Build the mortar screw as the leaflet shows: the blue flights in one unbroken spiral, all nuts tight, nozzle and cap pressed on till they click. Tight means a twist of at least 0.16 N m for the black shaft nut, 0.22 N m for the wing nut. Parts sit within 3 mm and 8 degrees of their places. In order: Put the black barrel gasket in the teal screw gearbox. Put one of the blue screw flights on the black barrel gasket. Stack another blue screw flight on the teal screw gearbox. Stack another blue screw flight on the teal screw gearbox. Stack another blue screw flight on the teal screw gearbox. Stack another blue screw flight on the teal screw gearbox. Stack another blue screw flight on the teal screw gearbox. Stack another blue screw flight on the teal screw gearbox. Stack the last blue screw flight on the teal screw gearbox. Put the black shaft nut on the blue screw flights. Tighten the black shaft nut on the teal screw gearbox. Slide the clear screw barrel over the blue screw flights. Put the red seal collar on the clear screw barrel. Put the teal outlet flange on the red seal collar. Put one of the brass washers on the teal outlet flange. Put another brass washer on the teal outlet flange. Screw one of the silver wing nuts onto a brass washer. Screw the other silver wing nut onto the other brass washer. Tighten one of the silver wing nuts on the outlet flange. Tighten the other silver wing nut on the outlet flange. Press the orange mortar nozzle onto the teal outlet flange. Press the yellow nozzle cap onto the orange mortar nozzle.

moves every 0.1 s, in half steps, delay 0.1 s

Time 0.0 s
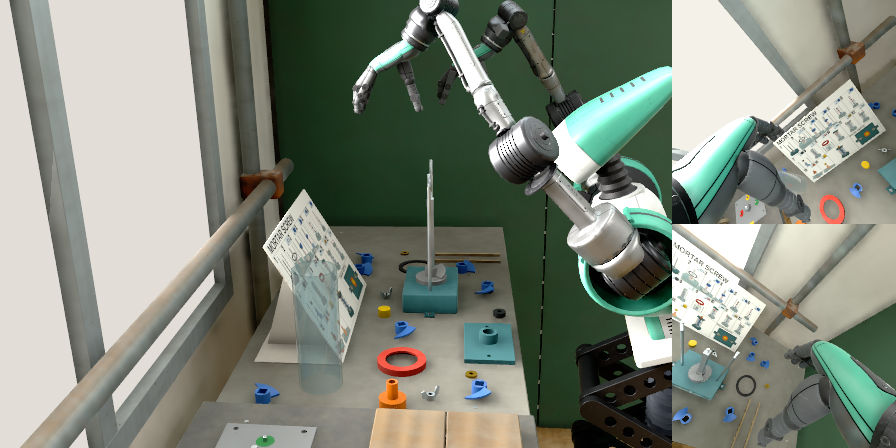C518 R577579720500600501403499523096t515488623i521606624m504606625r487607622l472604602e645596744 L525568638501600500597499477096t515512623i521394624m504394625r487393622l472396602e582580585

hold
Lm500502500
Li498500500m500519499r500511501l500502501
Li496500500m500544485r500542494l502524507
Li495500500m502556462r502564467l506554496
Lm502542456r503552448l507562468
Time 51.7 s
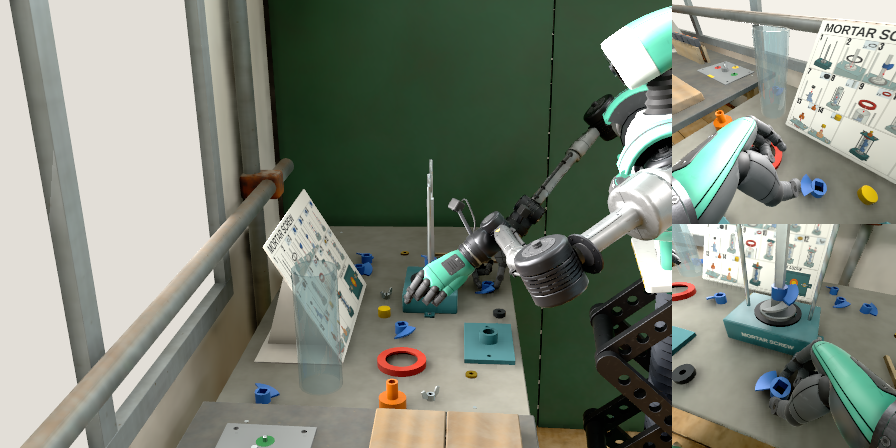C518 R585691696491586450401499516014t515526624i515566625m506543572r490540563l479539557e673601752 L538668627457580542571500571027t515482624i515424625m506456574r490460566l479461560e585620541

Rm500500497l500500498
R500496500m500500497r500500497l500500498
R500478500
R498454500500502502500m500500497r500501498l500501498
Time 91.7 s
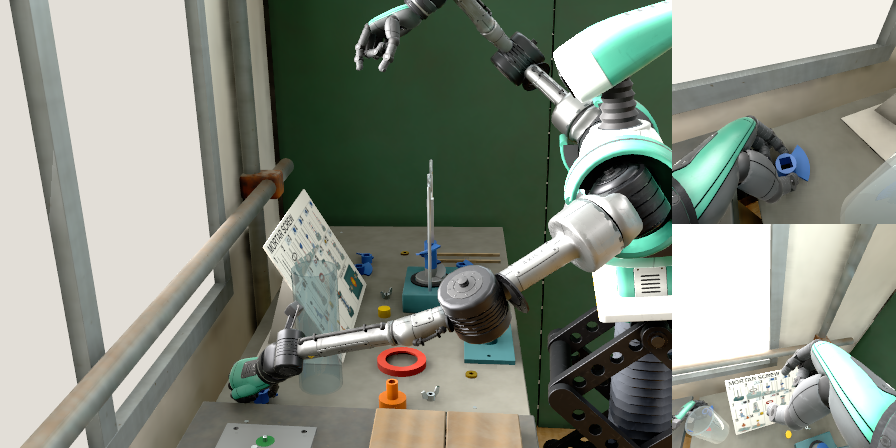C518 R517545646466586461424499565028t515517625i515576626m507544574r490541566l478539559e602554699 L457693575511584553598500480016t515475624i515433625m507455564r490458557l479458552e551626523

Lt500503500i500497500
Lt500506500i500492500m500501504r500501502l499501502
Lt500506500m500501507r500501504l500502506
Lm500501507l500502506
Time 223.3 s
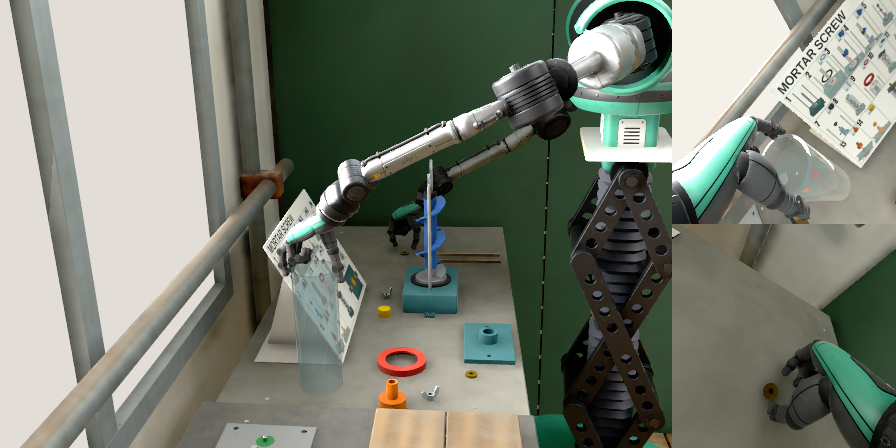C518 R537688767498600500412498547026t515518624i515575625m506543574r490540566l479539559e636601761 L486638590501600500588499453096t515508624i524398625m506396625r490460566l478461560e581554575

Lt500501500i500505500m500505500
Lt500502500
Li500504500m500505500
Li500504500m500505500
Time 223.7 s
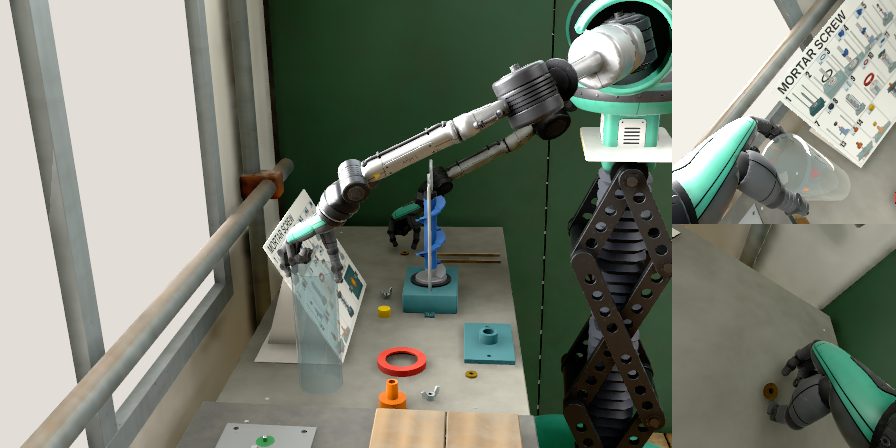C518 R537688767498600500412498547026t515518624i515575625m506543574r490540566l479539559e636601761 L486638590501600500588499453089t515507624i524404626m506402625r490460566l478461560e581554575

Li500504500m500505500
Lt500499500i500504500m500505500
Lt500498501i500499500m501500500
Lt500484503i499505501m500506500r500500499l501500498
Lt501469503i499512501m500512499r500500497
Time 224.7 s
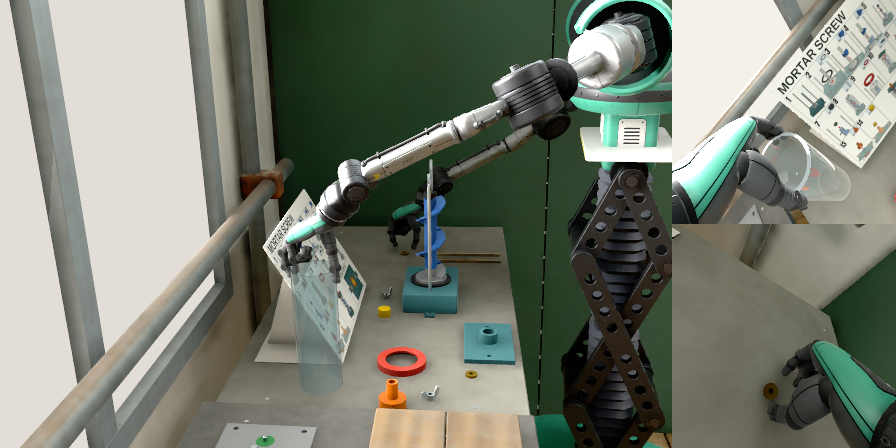C518 R537688767498600500412498547026t515518624i515575625m506543574r490540566l479539559e636601761 L486638590501600500588499453080t515501625i524406625m506406625r490460562l479461556e581554575

Lr500500497l500500498
hold
L500490502i498520500r500499498l500499498
L502470501
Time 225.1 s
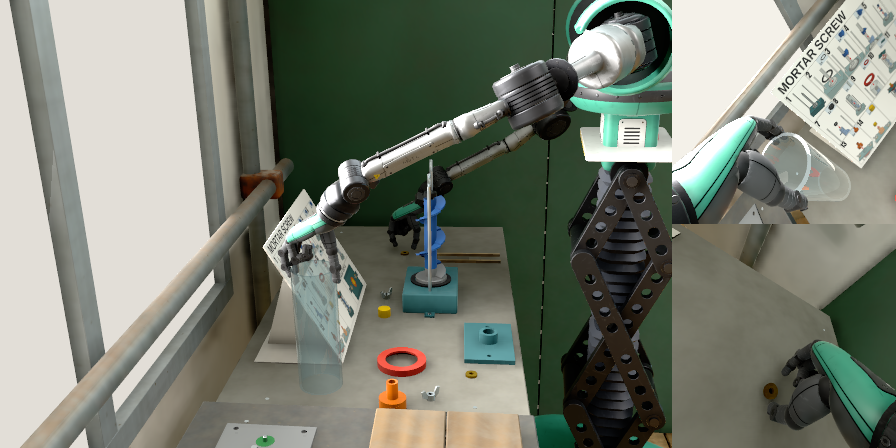C518 R537688767498600500412498547026t515518624i515575625m506543574r490540566l479539559e636601761 L486638590501600500588499453081t515502625i524406625m506406625r490460559l479461554e581554575

L507440503
L515414503500498500500r499499499l500499499e528448463
L526400506500496500500e537442457
L535398508500496500500e545446455
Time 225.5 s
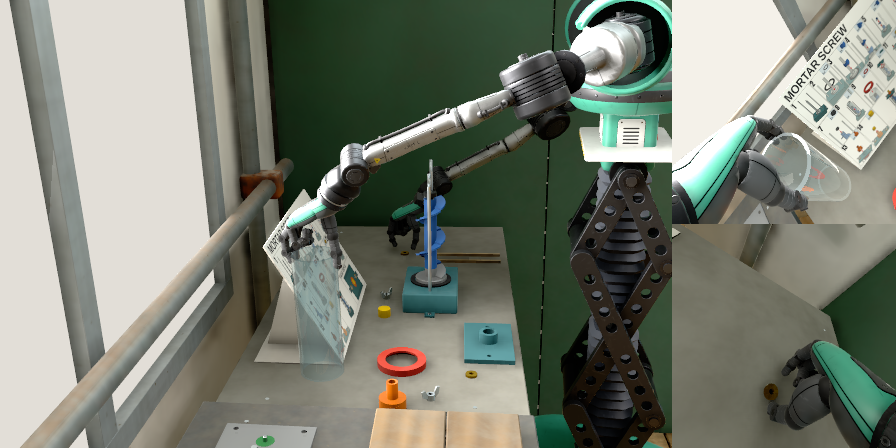C518 R537688767498600500412498547026t515518624i515575625m506543574r490540566l479539559e636601761 L488626590501600500589499454081t515502625i524406625m506406625r490459557l479459552e586545568

L538400512500496500500r500499499l500499499
L540402511500496498500
L540402513500496498500
L540404515502496500500
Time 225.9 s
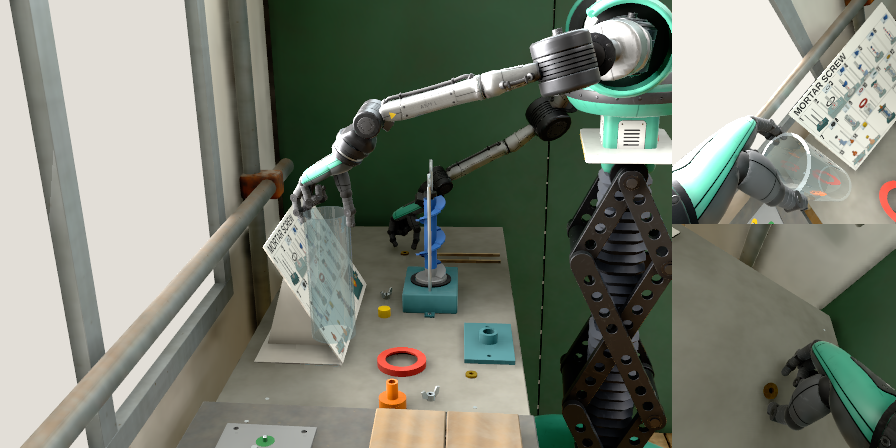C518 R537688767498600500412499547026t515518624i515575625m506543574r490540566l479539559e636602761 L496606592501600499590499456081t515502625i524406625m506406625r490458556l478458551e596538560

L543404517502496500500
L543404519500496498500
L542406523500496498500
L544408529500496500500
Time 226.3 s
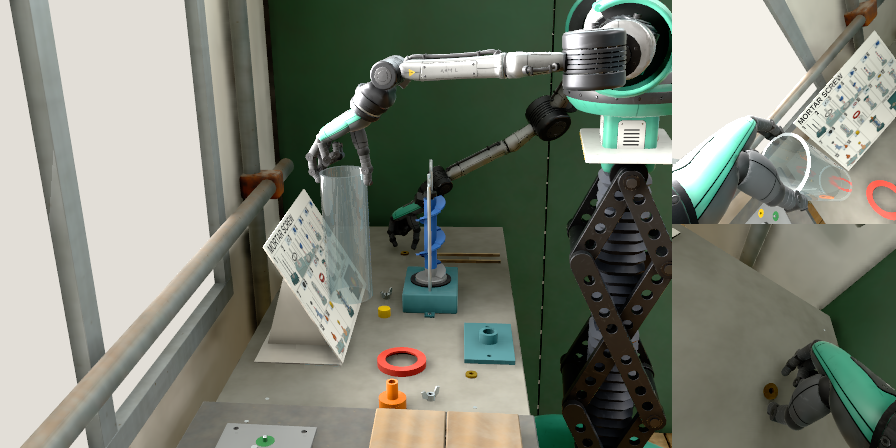C518 R537688767498600500412498547026t515518624i515575625m506543574r490540566l479539559e636602761 L503590595501600500591499459081t515502625i524406625m506406625r490458556l478458551e603538556

L545410533500496500500
L545412537500496498500
L545414545t500468500r500499499
L545418551500498498500
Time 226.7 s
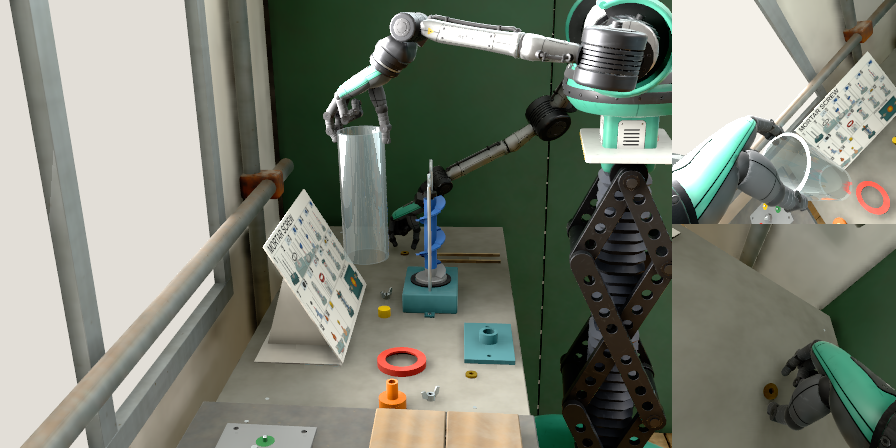C518 R537688767498600500412498547026t515518624i515575625m506543574r490540566l479539559e636602761 L512572601501600500592499462081t515502625i524406625m506406625r490458556l478458551e608537554

L544424558500496500500
L544428564
L543436572501498498500e482472510
L541444579501498498500e476466514
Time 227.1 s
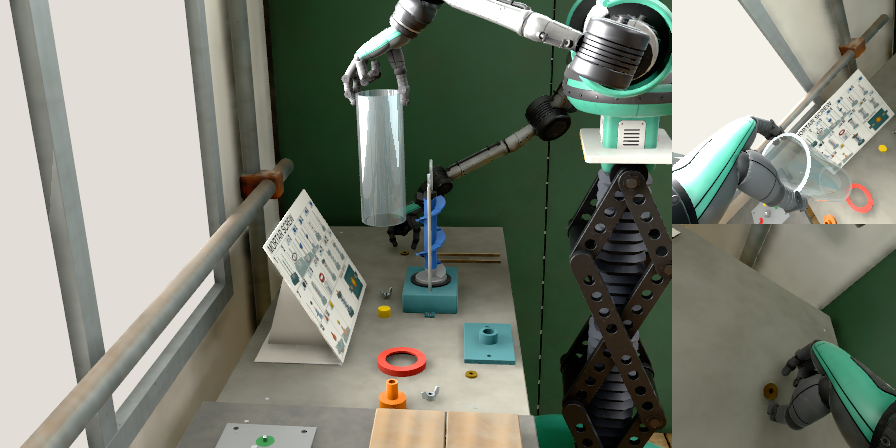C518 R537688767498600500412498547026t515518624i515575625m506543574r490540566l479539559e636602761 L521557612501600500593499464081t515502625i524407625m506406625r490457556l478458551e607535554

L538452584e470464519
L537462588500498500500e466468522
L535468590e465462527
L534472593
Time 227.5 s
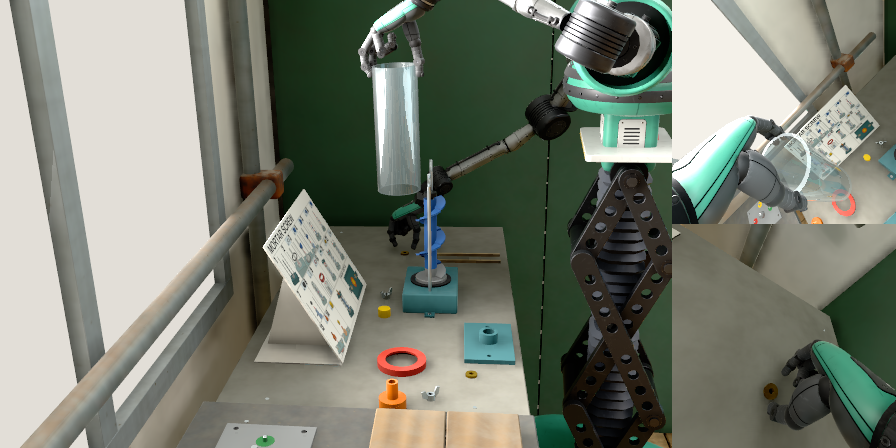C518 R537688767498600500412498547026t515518624i515575625m506543574r490540566l479539559e636601761 L530547631501600500594499466081t515502625i524407625m506406625r490457556l478458551e599526559

L532478595
L530484596
L528488596500502500500
L529492598e459456555
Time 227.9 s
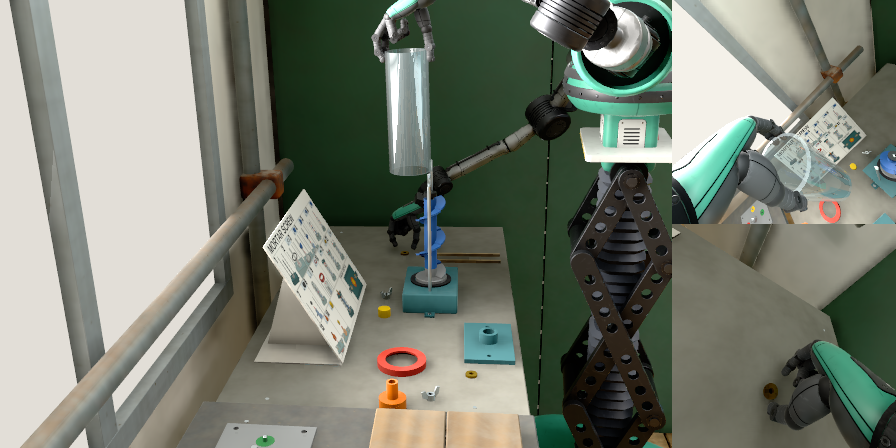C518 R537688767498600500412498547026t515518624i515575625m506543574r490540566l479539559e636601761 L536544648501600500594499466081t515502625i524407625m506406625r490457556l478458551e593520566

L527496598500504500500e462456558
L526500597500504500500e463460562
L526504597502506500500e463468564
L526512597502510500500e466472565
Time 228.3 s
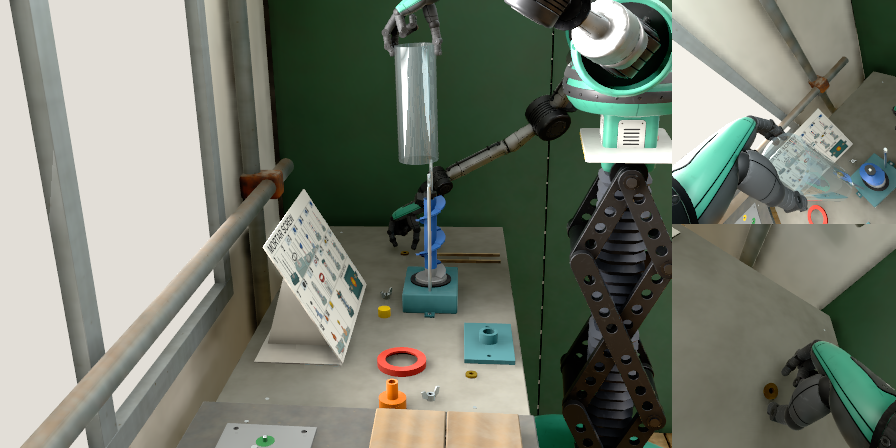C518 R537688767498600500412498547026t515518624i515575625m506543574r490540566l479539559e636601761 L542543668501600499593499464081t515502625i524407625m506406625r490457556l478458551e585511578

L527524590500516500500
L529540580500524500500
L525558554502530500500
L517572521502530500500
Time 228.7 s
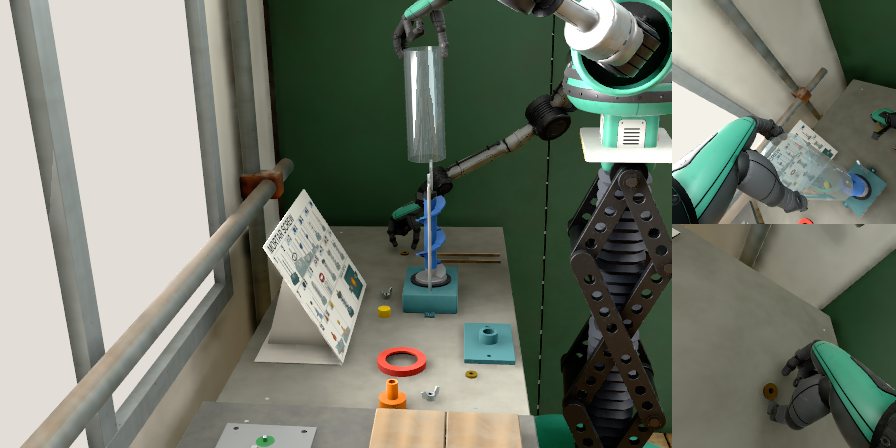C518 R537688767498600500412498547026t515518624i515575625m506543574r490540566l479539559e636601761 L548550688501600499588498452081t515502625i524407625m506406625r490457556l478458551e577509592

L509570496502524500500
L503554487502516500500e501526477
L502532489
hold
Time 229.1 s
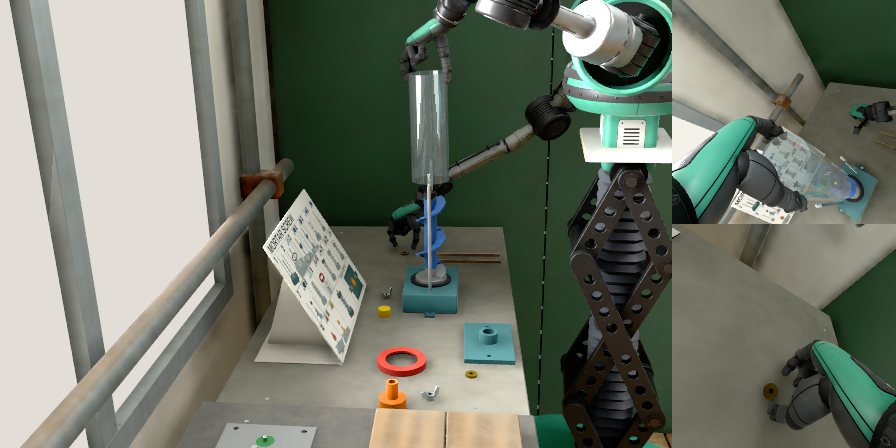C518 R537688767498600500412498547026t515518624i515575625m506543574r490540566l479539559e636601761 L550563689502600499580498440081t515502625i524407625m506406625r490457556l478458551e576514589

L502500501
hold
hold
L502506500
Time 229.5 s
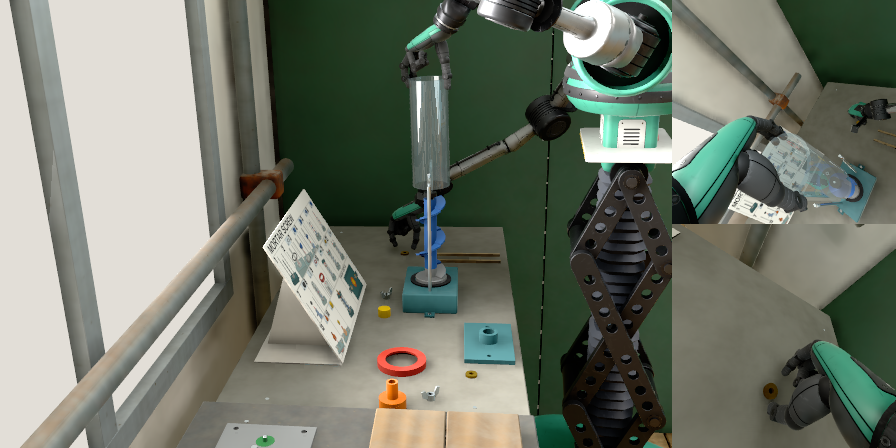C518 R537688767498600500412498547026t515518624i515575625m506543574r490540566l479539559e636601761 L550564689502600500579499439081t515502625i524407625m506406626r490457556l478458551e576515588

L502516501
L502526501
L502528501
L502524500
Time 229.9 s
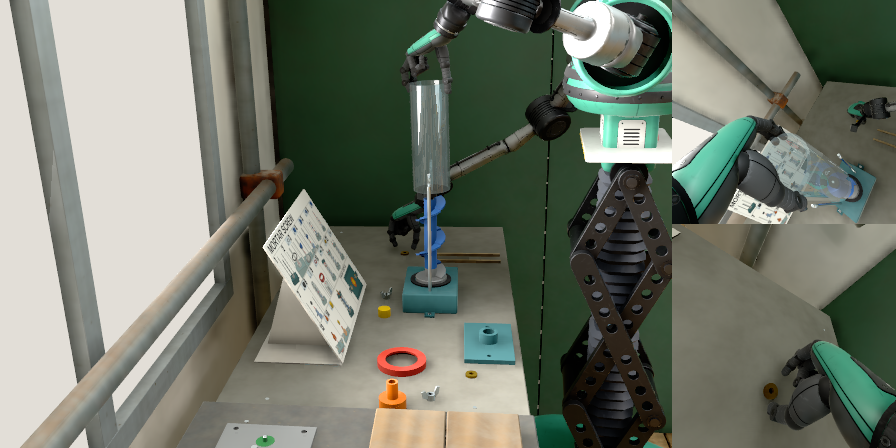C518 R537688767498600500412498547026t515518624i515575625m506543574r490540566l479539559e636601761 L550568689502600500579499439081t515502625i524407625m506406626r490457556l478458551e575516588

L500514500
L500506500
hold
hold
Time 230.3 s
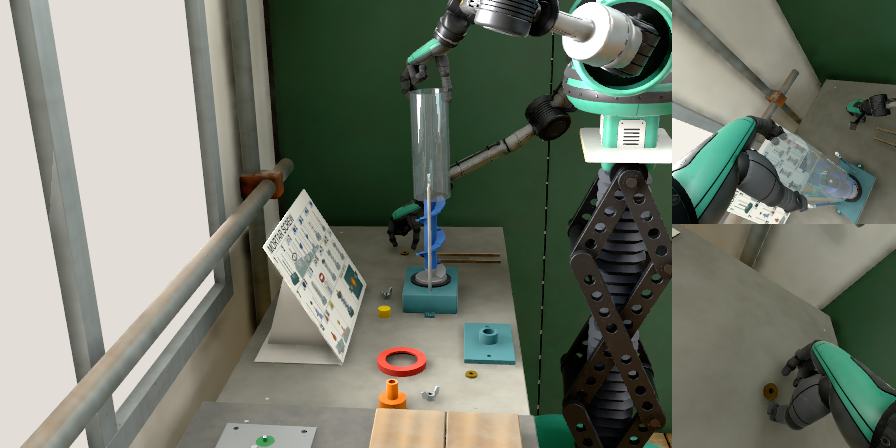C518 R537688767498600500412498547026t515518624i515575625m506543574r490540566l479539559e636601761 L550572689502600500579498439081t515502625i524407625m506406626r490457556l478458551e575518589

L502496500
hold
hold
hold
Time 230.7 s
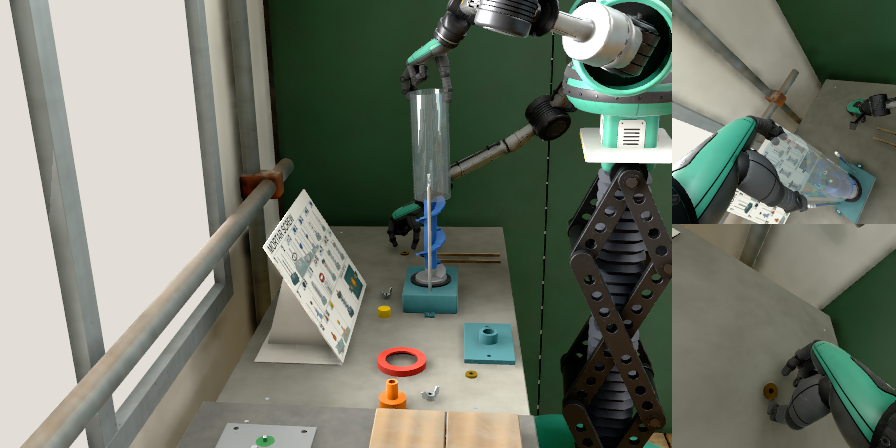C518 R537688767498600500412498547026t515518624i515575625m506543574r490540566l479539559e636601761 L550572689502600500579498439081t515502625i524407625m506406626r490457556l478458551e575518588

L501494498t501469500i499521500
hold
hold
hold
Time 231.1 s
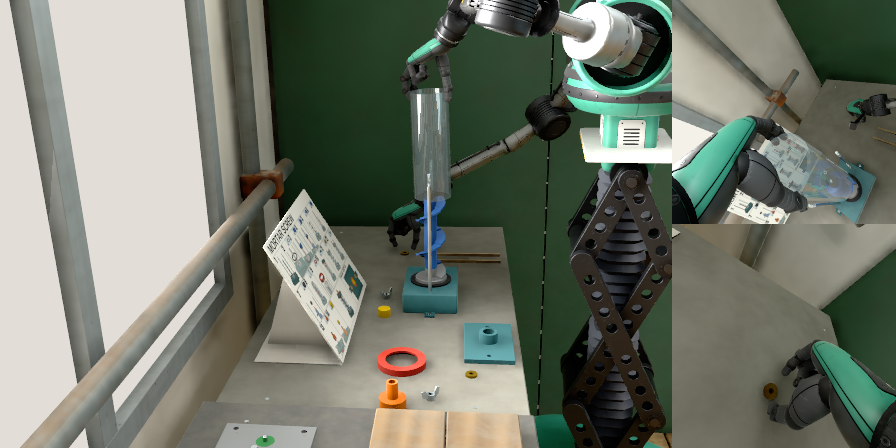C518 R537688767498600500412498547026t515518624i515575625m506543574r490540566l479539559e636601761 L550571689502600500579499439081t515503625i524407626m506407626r490457556l478458551e575518588

L500500500
L500504500
L500506500
L502508500
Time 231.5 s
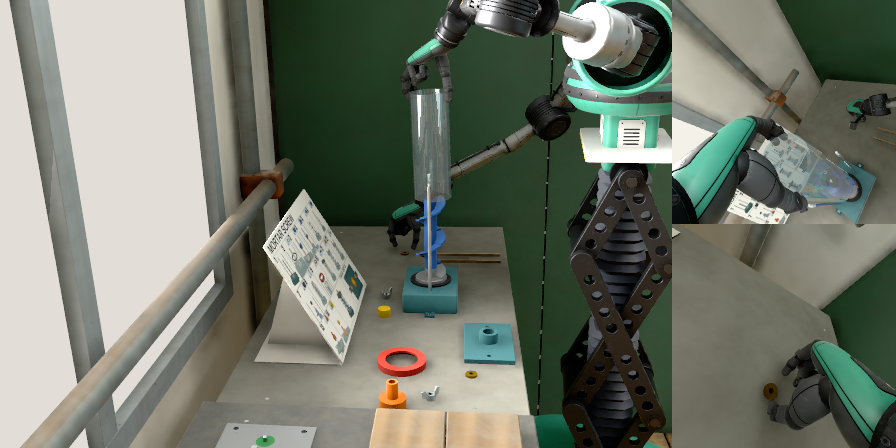C518 R537688767498600500412498547026t515518624i515575625m506543574r490540566l479539559e636601761 L550572689502600500579499439081t515503625i524407626m506407626r490457556l478458551e575518588

L502508500
L502508500t502468501i498519500m500518498
L501508498
L501508498
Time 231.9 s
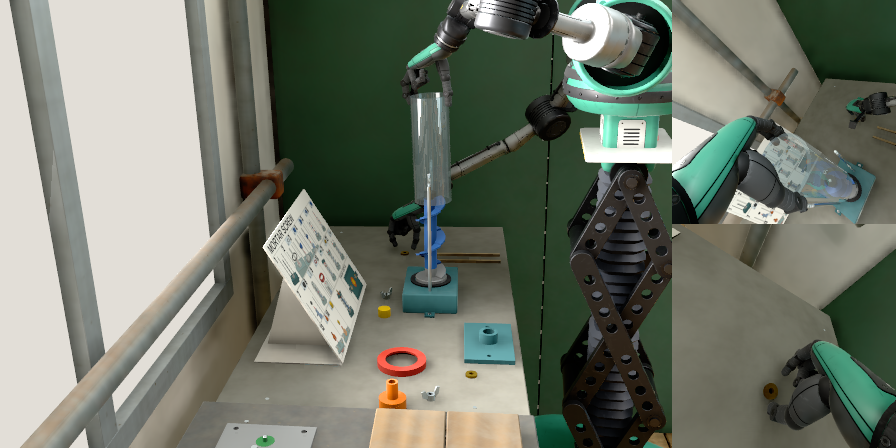C518 R537688767498600500412498547026t515518624i515575625m506543574r490540566l479539559e636601761 L550574689502600500579499439081t515503625i524407626m506407626r490457556l478458551e574519588

L500508498
L500508498
L500508498
L500508498e500500500
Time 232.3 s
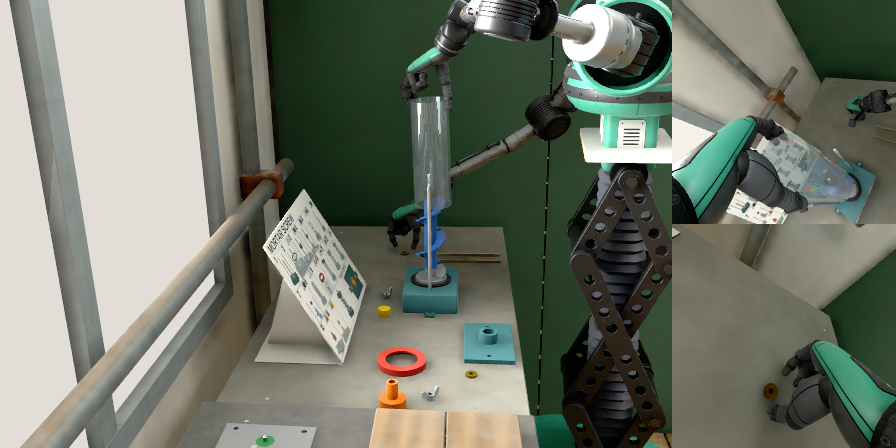C518 R537688767498600500412498547026t515518624i515575625m506543574r490540566l479539559e636601761 L550577688502600500579498439081t515503625i524407626m506407626r490457556l478458551e574520588

L500508498e500496502
L500508500
L500508500
L500508500
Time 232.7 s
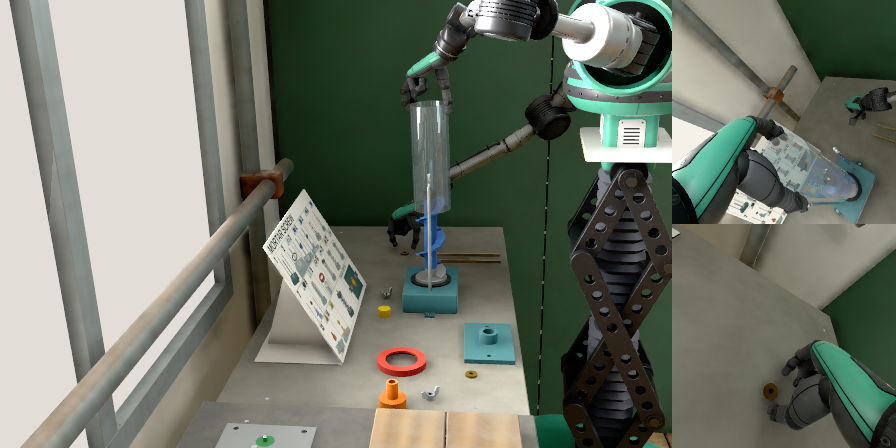C518 R537688767498600500412498547026t515518624i515575625m506543574r490540566l479539559e636601761 L550579688502600500579499439081t515503625i524407626m506407626r490457556l478458551e574520588

L498508500
L498508500
L500508500
L500508500
